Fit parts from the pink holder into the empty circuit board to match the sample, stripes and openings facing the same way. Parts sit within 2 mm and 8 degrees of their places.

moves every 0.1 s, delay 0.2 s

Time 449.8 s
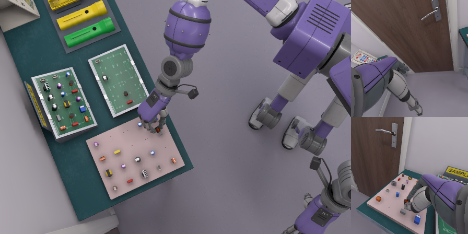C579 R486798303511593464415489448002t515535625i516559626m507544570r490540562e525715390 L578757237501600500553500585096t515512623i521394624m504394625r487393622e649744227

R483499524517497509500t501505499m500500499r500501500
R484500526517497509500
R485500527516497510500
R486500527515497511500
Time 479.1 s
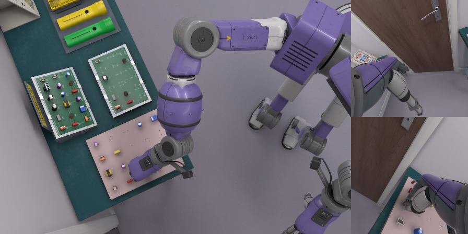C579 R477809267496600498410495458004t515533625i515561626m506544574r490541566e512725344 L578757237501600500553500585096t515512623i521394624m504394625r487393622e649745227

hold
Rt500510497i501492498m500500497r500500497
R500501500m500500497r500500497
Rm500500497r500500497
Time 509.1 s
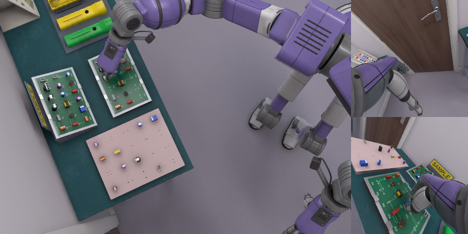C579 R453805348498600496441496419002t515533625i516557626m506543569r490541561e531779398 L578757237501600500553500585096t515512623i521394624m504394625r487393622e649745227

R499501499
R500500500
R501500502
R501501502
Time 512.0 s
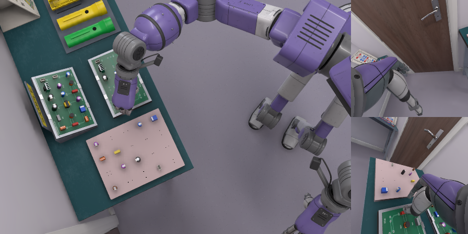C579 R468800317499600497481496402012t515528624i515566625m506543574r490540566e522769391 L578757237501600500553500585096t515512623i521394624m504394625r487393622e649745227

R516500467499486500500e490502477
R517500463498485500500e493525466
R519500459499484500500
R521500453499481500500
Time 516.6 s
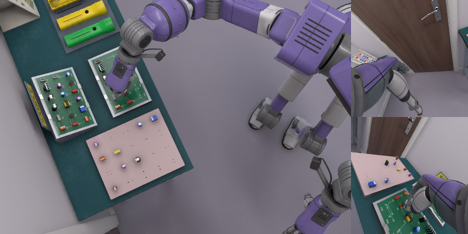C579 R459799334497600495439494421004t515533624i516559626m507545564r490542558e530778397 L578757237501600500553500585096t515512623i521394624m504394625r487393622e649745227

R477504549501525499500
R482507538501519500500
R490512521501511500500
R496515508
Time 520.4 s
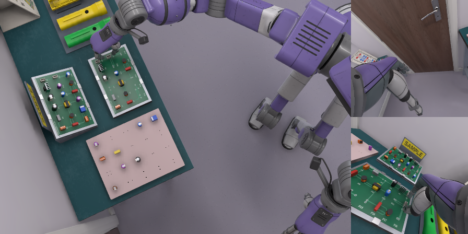C579 R446803362496600498409496459014t515527625i515567626m507544570r490541563e535781400 L578757237501600500553500585096t515512623i521394624m504394625r487393622e649745227

R517497447500485500500r500500501
R519499439500483500500
R520500437500483500500m500500502
R520500436499482500500
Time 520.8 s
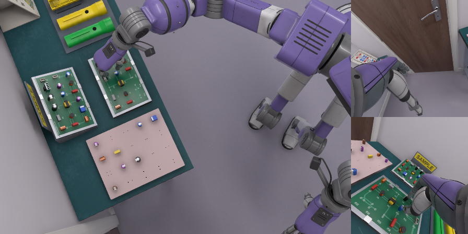C579 R452800344496600498417496444014t515527625i515567626m506544572r490540566e532779398 L578757237501600500553500585096t515512623i521394624m504394625r487393622e649745227

R520500437499482500500m500500502e481476488
R519499438499483500500e479469486
R515499451499486500500e482470487
R511499465499490500500e486470490
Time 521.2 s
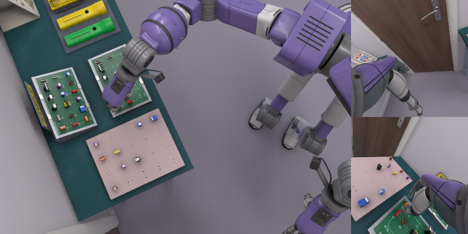C579 R460800317497600498434496425014t515527625i515567626m506544574r490540566e525772393 L578757237501600500553500585096t515512623i521394624m504394625r487393622e649745227

R509500473499492499500e489471491
R507500476499494499500e492486489
R506500474499493500500e494512482
R510501464499490500500e495538467
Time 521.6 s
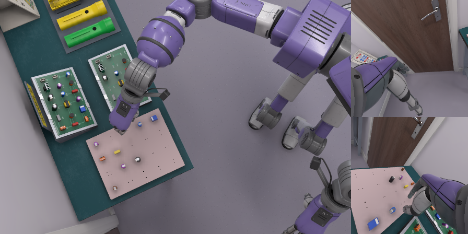C579 R465800303498600498446497416014t515527625i515567626m506544574r490540566e518759388 L578757237501600500553500585096t515512623i521394624m504394625r487393622e649745227

R514500453499487500500e495541455
R515502452499487500500
R512505462500490501500
R507511477500494501500
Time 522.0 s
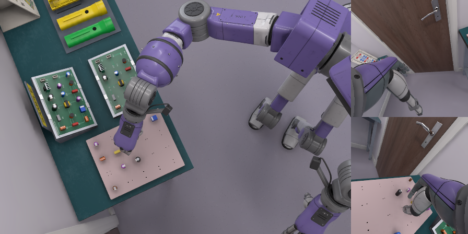C579 R470800287499600496459496409014t515527625i515567626m506544574r490540566e515769376 L578757237501600500553500585096t515512623i521394624m504394625r487393622e649744227

R503518491
R500519498
R500513500
R500507500
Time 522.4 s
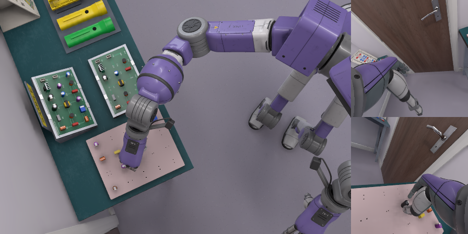C579 R472806278498600496466496406014t515527625i515567626m506544574r490540566e515775365 L578757237501600500553500585096t515512623i521394624m504394625r487393622e649745227

R500504500
hold
hold
Rt500502500i500498500
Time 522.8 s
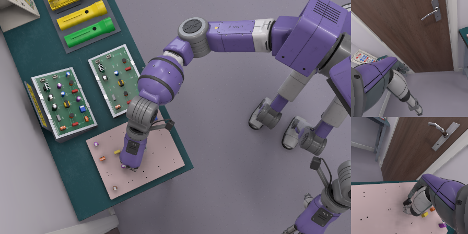C579 R472809278498600496466496406014t515527625i515567626m506544574r490540566e516777366 L578757237501600500553500585096t515512623i521394624m504394625r487393622e649745227

Rt500506500i501493500
hold
Rt500506500i501493500
Rt500505500i501493500
Rt500503499i500496499
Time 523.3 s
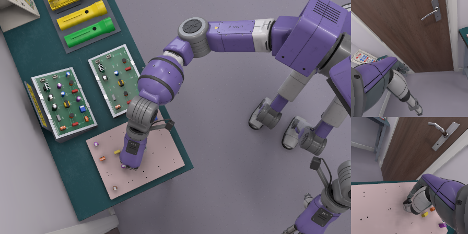C579 R472809278498600496466496406006t515532625i516561626m506544574r490540566e516777366 L578757237501600500553500585096t515512623i521394624m504394625r487393622e649745227

Rt500504498i500495497m500500497r500500498
R500501500t500505498r500500497
R500502500i501496498m500500497
R500499500m500500497r500500497
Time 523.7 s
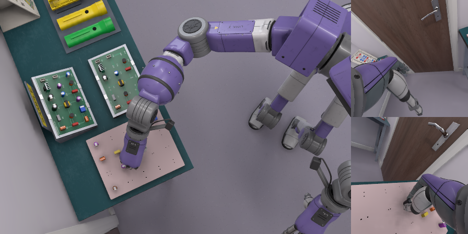C579 R472809278498600496466496406005t515532625i516559625m506544573r490540565e516777366 L578757237501600500553500585096t515512623i521394624m504394625r487393622e649745227

R500492500
R500482501
R500473502500501500500
R497475506500505500500
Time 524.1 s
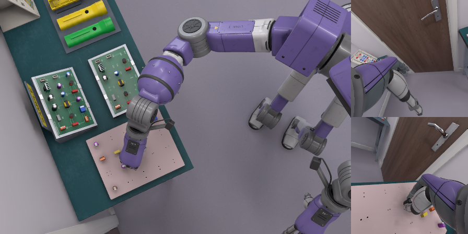C579 R472807278498600496466496406005t515532624i516559625m506544570r490540561e516776366 L578757237501600500553500585096t515512623i521394624m504394625r487393622e649745227

R494485512500510500500
R492494519500515500500
R491499523500517500500
R490500524500519500500
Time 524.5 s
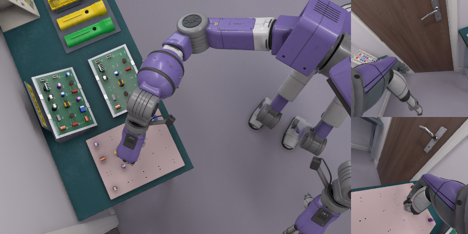C579 R471798282498600496457496410005t515532624i516559625m506544569r490540561e514773368 L578757237501600500553500585096t515512623i521394624m504394625r487393622e649745227

R490500523500519500500
R490500523500519500500
R489500524500519500500
R490500524500519500500
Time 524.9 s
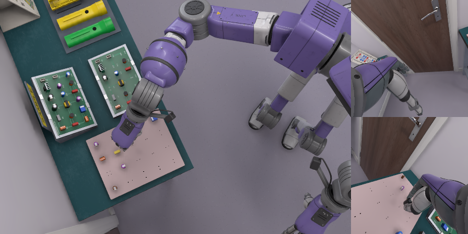C579 R466798293497600497431495428005t515532624i516559625m506544569r490540561e516767379 L578757237501600500553500585096t515512623i521394624m504394625r487393622e649745227

R490500525500519500500
R490500524501519500500
R490500523501519500500t502505499m500500499r500501499
R489500524500519500500
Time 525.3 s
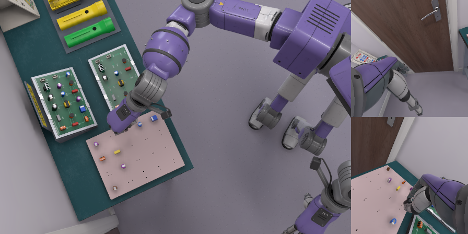C579 R462798302496600497416495446005t515532624i516559625m506544569r490540561e517763384 L578757237501600500553500585096t515512623i521394624m504394625r487393622e649745227

R489500525500519500500
R490500525500519500500
R490500524501519500500
R490501524501519500500
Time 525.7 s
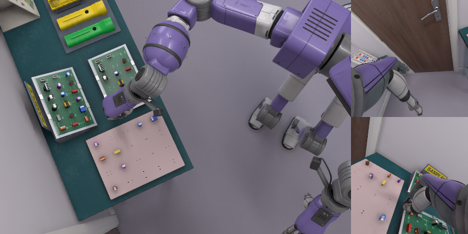C579 R458798312496600498404495472005t516532625i516559625m506544569r490541560e517760387 L578757237501600500553500585096t515512623i521394624m504394625r487393622e649745227

R490500524501519500500
R490501524500520500500
R490500523500519500500
R490500524501519500500
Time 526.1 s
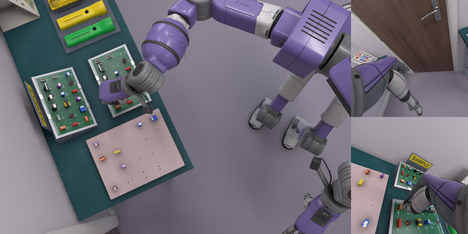C579 R453798323496600500400496499005t516532625i516559625m506544569r490541560e518761388 L578757237501600500553500585096t515512623i521394624m504394625r487393622e649745227

R490500525501519500500e498493499
R491501521500516500500
R494504515500513500500
R496509509501508500500t499505499i500497500
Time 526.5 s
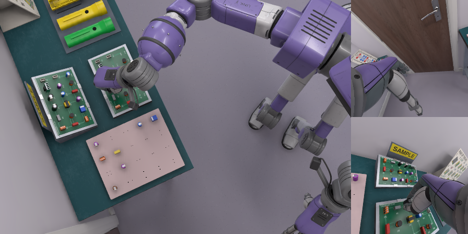C579 R449798333496600501404496527005t516532625i516559625m506544569r490541560e518760388 L578757237501600500553500585096t515512623i521394624m504394625r487393622e649745227

R498514504
R500513501
R500510500i501495499
R500505500
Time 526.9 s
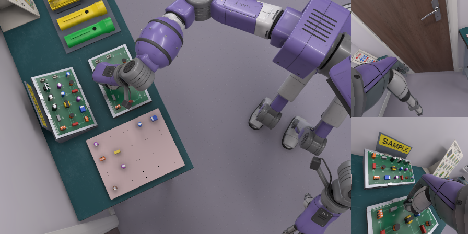C579 R448803336496600502407496536004t515533624i516560626m506544569r490541560e518760388 L578757237501600500553500585096t515512623i521394624m504394625r487393622e649745227

R500503500
hold
hold
hold
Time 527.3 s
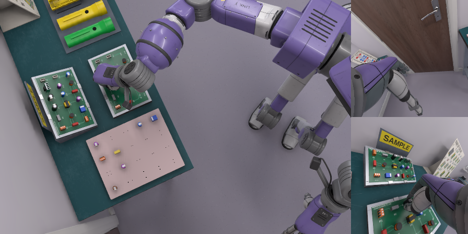C579 R448805336496600502407496536004t515533625i516560626m506544568r490541560e518761388 L578757237501600500553500585096t515512623i521394624m504394625r487393622e649745227

R500502500
R500503500
R500503500
R499501500
R500501500
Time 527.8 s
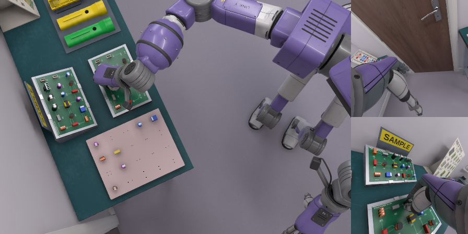C579 R448806336496600502407496536004t515533625i516560626m506544568r490541560e518762388 L578757237501600500553500585096t515512623i521394624m504394625r487393622e649745227

R502500499t501504498i500495498
R502501499
R500502500
hold
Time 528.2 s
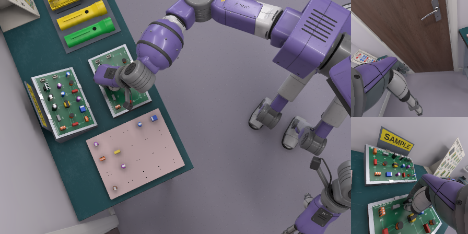C579 R448806336496600502407496536004t515533624i516560626m506544568r490541560e518762388 L578757237501600500553500585096t515512623i521394624m504394625r487393622e649745227

hold
hold
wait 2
R500501500t500502500i500498500
R500502500t500499500i500499500
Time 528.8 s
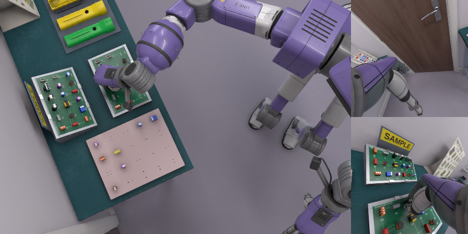C579 R448806336496600502407496536005t515532624i516560625m506544568r490541560e518762388 L578757237501600500553500585096t515512623i521394624m504394625r487393622e649745227

Ri500501500
R500501500t500498500i500502500
Rt500498500i500503500
R500500500t500497500i499503500
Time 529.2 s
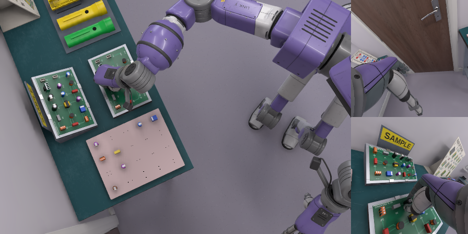C579 R448807336496600502407496536007t515531624i516561626m506544569r490541560e518762388 L578757237501600500553500585096t515512623i521394624m504394625r487393622e649745227

R500496500i499504500m500500501r500500501
R500492500m500500502r500499503
R500486498m500500502r500499504
R499483494500498500500m500500502r500499504
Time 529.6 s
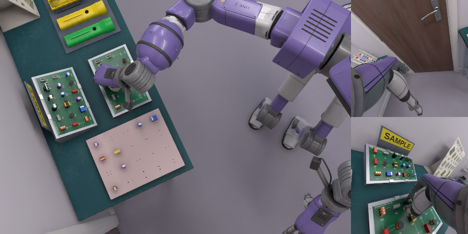C579 R448806336496600502407496536011t515528624i515564626m506544569r490541561e518762388 L578757237501600500553500585096t515512623i521394624m504394625r487393622e649745227

R498486481499492500500m500500502
R498493466500486500500m500500502e496516482
R497497451500480500500m500500502r500500501e494528468
R497500440500476500500
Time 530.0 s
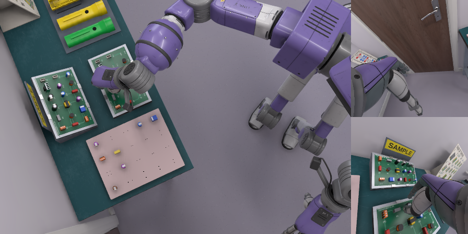C579 R447800331496600501404496529012t515528624i515566626m506544572r490540565e517760386 L578757237501600500553500585096t515512623i521394624m504394625r487393622e649745227

R496500434499473500500m500500502
R496500434499473500500
R496500435499473501500
R497500437500474501500
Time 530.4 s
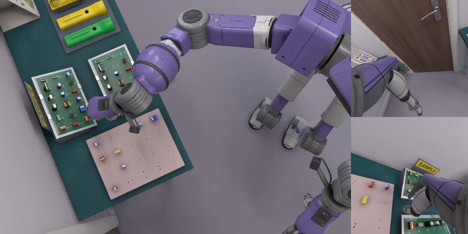C579 R446800306497600500400497494012t515528624i515566626m506544574r490540566e514771370 L578757237501600500553500585096t515512623i521394624m504394625r487393622e649745227

R497503450500480501500
R498508464499485501500
R499517481499492500500
R499523494499497500500
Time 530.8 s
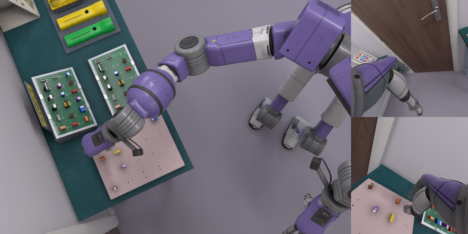C579 R444800282496600499408496462012t515528624i515566626m506544574r490540566e513773351 L578757237501600500553500585096t515512623i521394624m504394625r487393622e649745227

R499520500
R500513501
R500507500
R500504500
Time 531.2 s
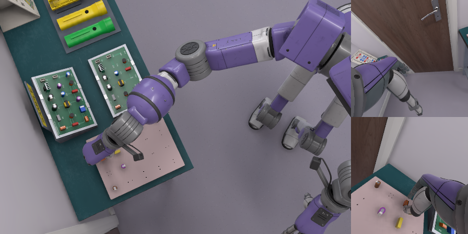C579 R444808279496600498410496457012t515528624i515566626m506544574r490540566e514776347 L578757237501600500553500585096t515512623i521394624m504394625r487393622e649745227

hold
hold
hold
Rt500503501i501493500
